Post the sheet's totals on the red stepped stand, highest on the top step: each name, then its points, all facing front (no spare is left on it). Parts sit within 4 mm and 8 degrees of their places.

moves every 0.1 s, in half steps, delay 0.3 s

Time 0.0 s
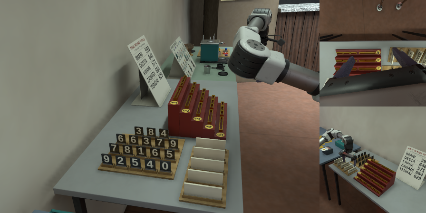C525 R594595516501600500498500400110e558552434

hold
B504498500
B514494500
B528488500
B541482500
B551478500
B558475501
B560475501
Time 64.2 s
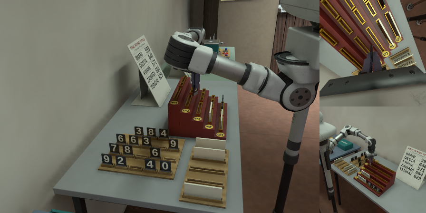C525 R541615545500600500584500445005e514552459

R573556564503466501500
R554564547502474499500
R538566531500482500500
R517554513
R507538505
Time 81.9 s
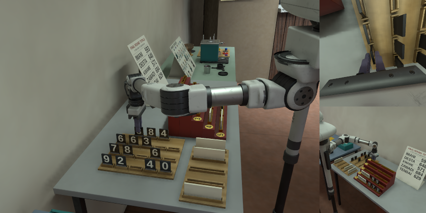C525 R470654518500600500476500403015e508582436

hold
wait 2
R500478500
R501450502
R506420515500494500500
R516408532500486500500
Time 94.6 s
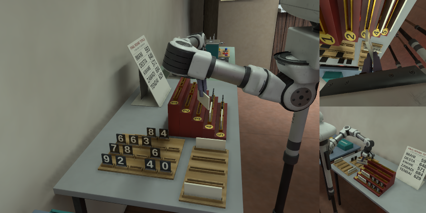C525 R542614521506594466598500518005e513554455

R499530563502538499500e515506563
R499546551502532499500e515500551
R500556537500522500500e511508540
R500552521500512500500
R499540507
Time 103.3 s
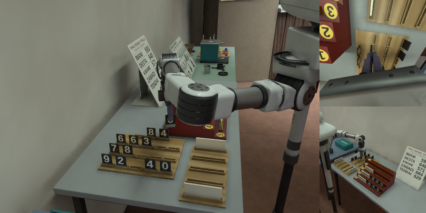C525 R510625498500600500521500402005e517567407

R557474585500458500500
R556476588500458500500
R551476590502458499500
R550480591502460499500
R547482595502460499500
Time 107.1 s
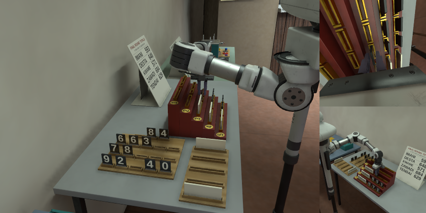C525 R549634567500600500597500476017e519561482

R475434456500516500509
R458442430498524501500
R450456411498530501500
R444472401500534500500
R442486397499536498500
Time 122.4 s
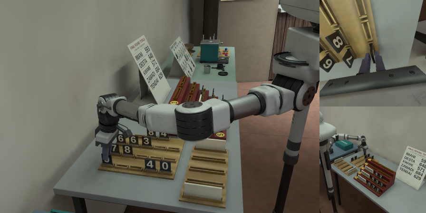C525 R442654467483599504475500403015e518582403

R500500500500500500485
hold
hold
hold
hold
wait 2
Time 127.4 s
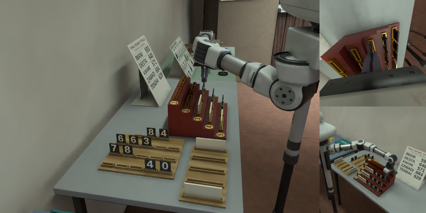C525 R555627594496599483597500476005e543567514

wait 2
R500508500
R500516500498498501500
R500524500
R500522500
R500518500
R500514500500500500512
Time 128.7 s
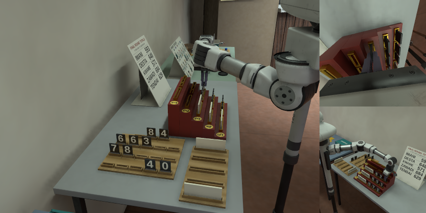C525 R555633594496598482597500477005e543570515

hold
hold
hold
R500476500
R498452497
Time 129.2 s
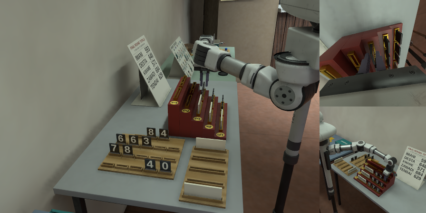C525 R555633594496598482597500477017e543570515

R496434477500494500500
R490436450500488500509
R482446420500480500500
R480460399500476500500
R478478384500472500500
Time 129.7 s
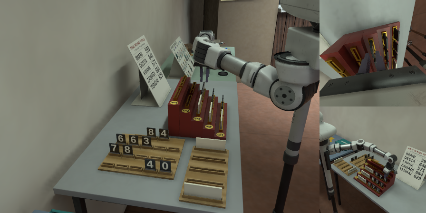C525 R555624591496598482598500479017e540563511

R479492381499470498500
R478506379499470498500
R480514380499470498500
R480518380499470498500
R480518380499470498500
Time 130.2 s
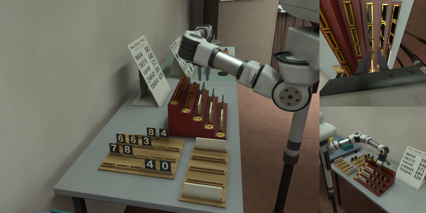C525 R549617563500599483600500504026e522556486

R479520381497470499500
R480522383497470499500
R481522382500470500500
R481520382500472500500
R481516382500472500500
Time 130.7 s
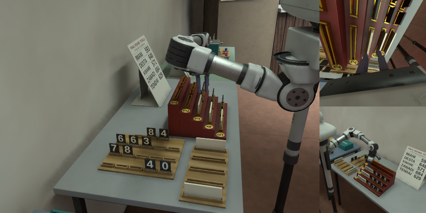C525 R544621536504598483596500526026e513553457

R480516383499470498500
R481516382499470498500e520504369
R481514382499470498500e532506369
R481512382498470501500e543502370
R481510382498470501500
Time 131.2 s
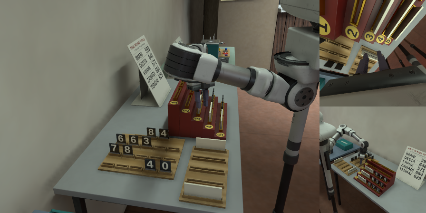C525 R539626503509598485585500552026e515552424

R482508384500470500500
R484506383500470500500
R483504381499470498500
R483504381497470499500
R484506383497468499500
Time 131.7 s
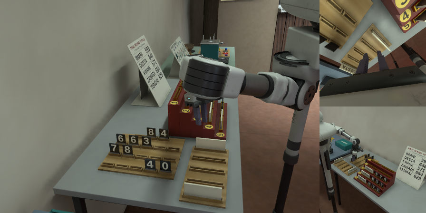C525 R535628477512599488571499571026e530553391

R486506382498468501500
R487512383500470500500
R487518383500470500500
R487530388500470500500
R487538392498472501500e590526460
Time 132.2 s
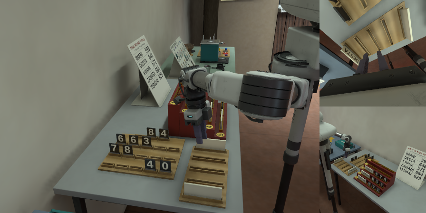C525 R530630447515598492549500587026e558554368

R491550415498478501500
R494556441498486501500
R497552470500492500500
R499540489
R500524500
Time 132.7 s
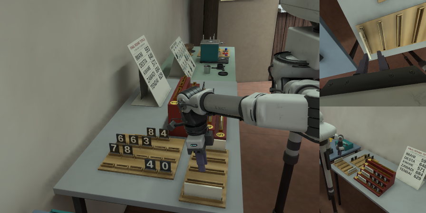C525 R528639422517598496528500596026e577560358

R499514503
hold
hold
hold
R499514498
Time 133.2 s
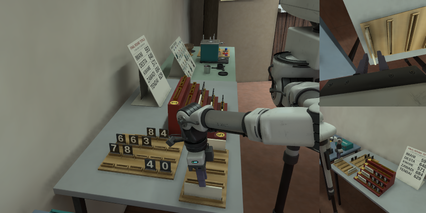C525 R527647419517598496526499597026e577563358

R497528499500502500489
R497536499
R497532499
R500524500
R500514500
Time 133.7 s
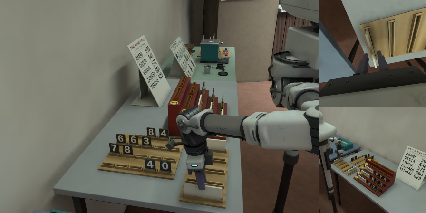C525 R527651419517598496527500596026e576566358

R500506500
hold
hold
R500500500500500500485
hold
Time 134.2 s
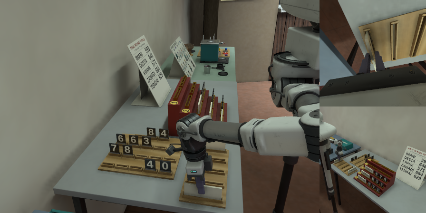C525 R527655419517598496527500596015e575568358

hold
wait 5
R500476500
R502450503
R502424520498508501500
R501414543499516498500
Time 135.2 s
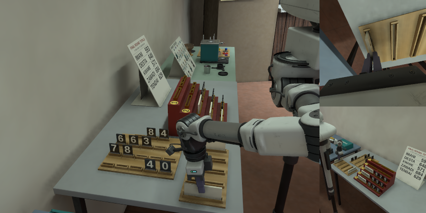C525 R527654419517598496527499596005e575567358

R500416569499526498500
R501424587500532500500
R502434600500538500500
R502442605500540500500e405480551
R500452610502540499500
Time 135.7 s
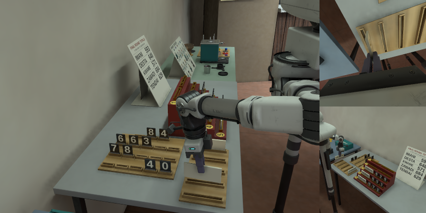C525 R527634432516599493541500591005e568556363

R501456612502540499500
R500458613500542500500
R501460615500542500500
R499462616500542500500e402504599
R501464615502540499500e406522606
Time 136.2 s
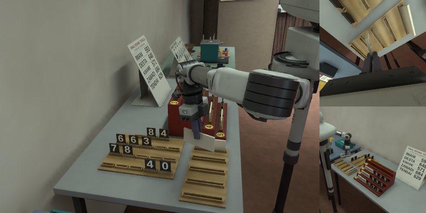C525 R528622456513598488568500574005e543550379

R499464616502540499500e418516611
R500466617500540500500e434496618
R500466617500542500500
R502468616500542500500
R500470617502542499500
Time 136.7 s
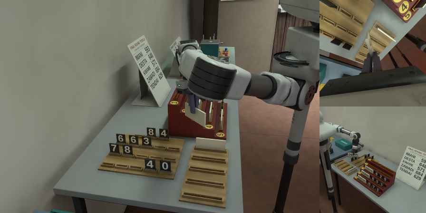C525 R528612488508598484591500542005e522551407

R501472619501542502500
R502478621501540502500
R502486621501540502500
R503506618502540499500
R505528610502538499500e504514608
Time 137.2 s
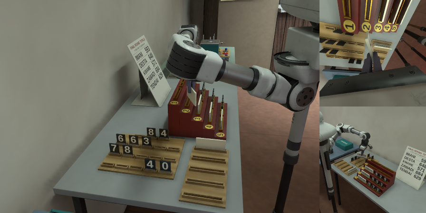C525 R528604518501598482600500506005e514549438

R504550585500530500500e504520585
R503560558501520502500e502524556
R500556528503510501500
R499542510
R500526500
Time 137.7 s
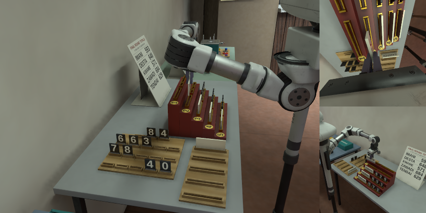C525 R530610541497598482598499479005e514553463

R502514499500500500500
R500506500
hold
hold
hold
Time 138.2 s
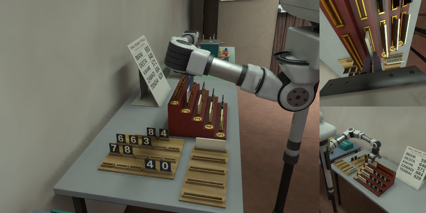C525 R530618543496599483597500476005e514556464

R498510501
R497520502
R497528502
R498526501
R500522500
R500514500502500499512
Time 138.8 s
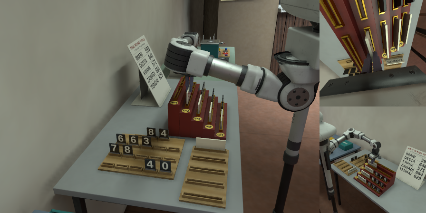C525 R529621543496599483597500476005e513558464

R500508500
hold
hold
hold
R500500500
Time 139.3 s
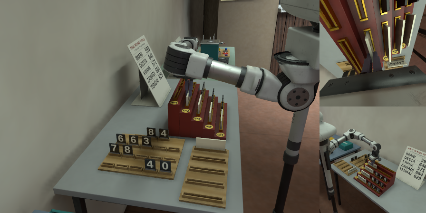C525 R529625544496599484597500476005e513559464

hold
hold
hold
R500476500
R497452499500502500500
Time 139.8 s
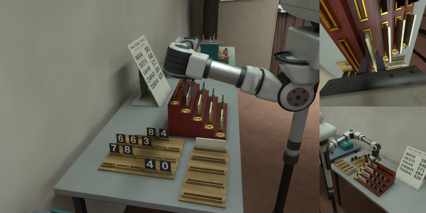C525 R529625544496599484597500476017e513559464

R487434494501510502500
R473438485501518502509
R452454477502528499500
R438476471503536498500
R429500469503540498500
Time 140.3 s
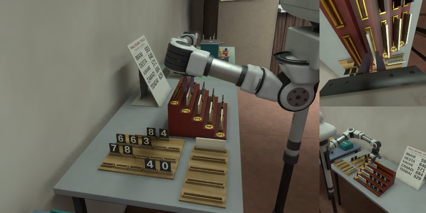C525 R527614542495599485595500470017e514554462

R428516467503542498500
R427528465503540498500
R429532464502540496500
R432534465502542496500
R435532463502542496500
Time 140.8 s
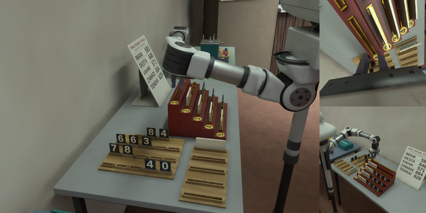C525 R512613535493599489582500443026e511557449

R436532460503542498500
R440530458502540496500
R442528459502540496500
R445524460502542496500
R447522459501542497500
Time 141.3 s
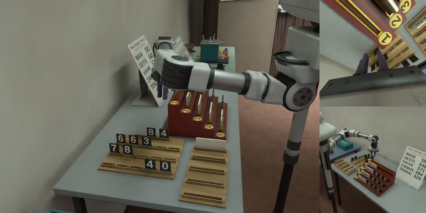C525 R495621526493600495557500418026e510564437

R449518458501542497500
R452518456500540496500
R452516456502540495500
R454518455500542496500
R455522457501542497500
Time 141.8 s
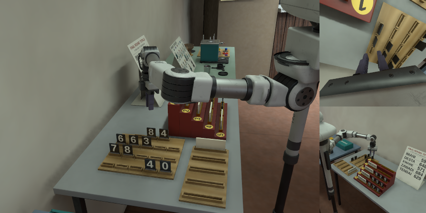C525 R481627516495600499525500403026e510569428

R457530456500542496500
R457542457500540496500
R465554462498532497500
R475560473499524498500
R488552486500514500500
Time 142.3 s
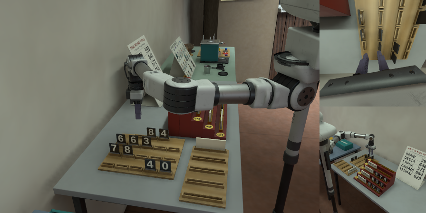C525 R470633505499600500490500401026e511575422

R494538494
R498524501
R500514500
hold
hold
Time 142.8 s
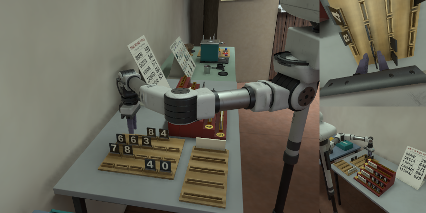C525 R465645500500600500475500403026e511581421

R500500500
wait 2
R500514500
R500526500500498500489
R500534500
R500530500
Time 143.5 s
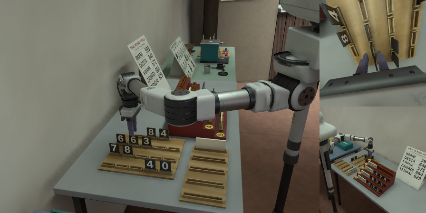C525 R465648500500600500475500403026e511581421

R500524500
R500514500
R501508502
R501502502
hold
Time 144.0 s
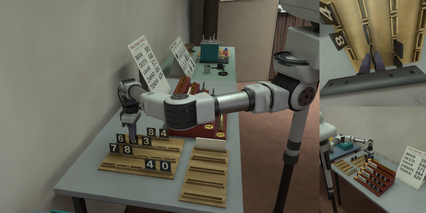C525 R465654500500600500476500403015e511585421

R500498500500500500485
R500500500
hold
hold
hold
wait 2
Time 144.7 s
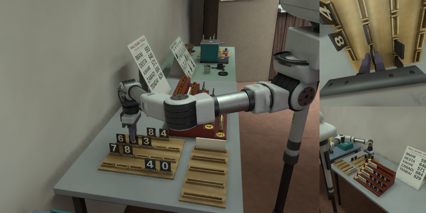C525 R466654500500600500476500403006e511585422

hold
R500476500
R501450502
R505420513500492500500
R515406526500482500500
R528404546500472500500
R540412558500464500500
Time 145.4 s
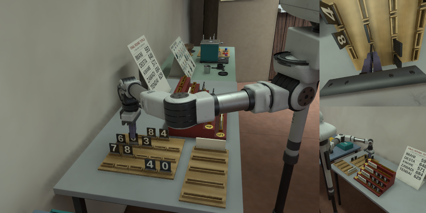C525 R466646501500600500478500403005e511580422

R550424564499460498500e494468542
R556434562500460500500e497470539
R562444561500460500500
R567450561500458500500
R568456563502458499500
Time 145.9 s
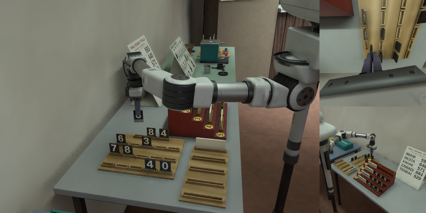C525 R476625514500600500507500400005e510570430

R568462563502458499500
R568464563500460500500
R567466565500460500500
R567470565500460500500
R567474565502458499500
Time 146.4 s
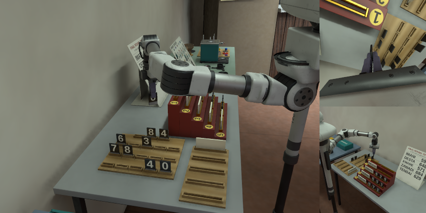C525 R491615528500600500539500408005e510562441

R567476565502458499500
R568478567500458500500
R568482567500458500500
R568486567500458500500
R568492567502460499500
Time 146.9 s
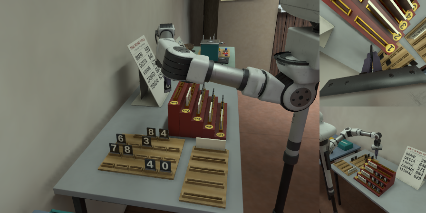C525 R508607544500600500568500427005e512556456

R568498567502460499500
R569510565501460502500
R566524559501460502500
R554542547500466500500
R538556534502476499500
